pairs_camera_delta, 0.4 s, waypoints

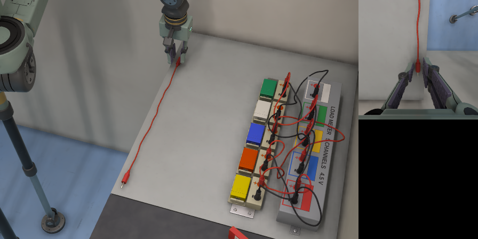R -6 -190 1516, 2 60 80, -95 -22 20, 22. Base. Camera 1084, -1 -64 -77

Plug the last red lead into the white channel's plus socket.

position x=+1 y=+15 z=+17 rotation rx=+0.0 ry=+0.1 rz=+0.0 | base forward=+0 left=+0 turn_left=+0.0
